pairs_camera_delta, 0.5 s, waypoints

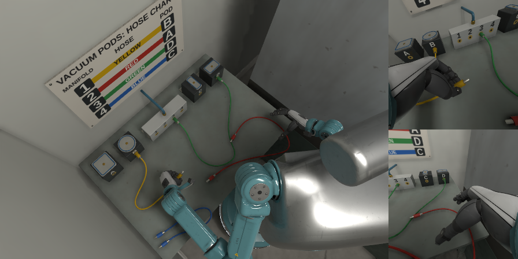R 367 -17 1130, -63 39 68, -18 -92 36, 96, tips 15 -12 123, 21 106 124, 4 106 125. L -74 209 1107, 37 9 93, 79 49 -36, 9, tips 14 -32 124, 24 -56 126, 6 -56 125. Base. Camera 1181, 1 -35 -94

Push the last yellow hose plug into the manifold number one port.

R: position x=+0 y=+0 z=+0 | L: position x=-15 y=-52 z=+18 rotation rx=+1.6 ry=-4.3 rz=-32.2 grip=-9 thumb thumb_x=+2 thumb_y=-15 thumb_z=-4 index index_x=-2 index_y=+8 index_z=-3 middle middle_x=+0 middle_y=+5 middle_z=-3 | base forward=+0 left=+0 turn_left=+0.0
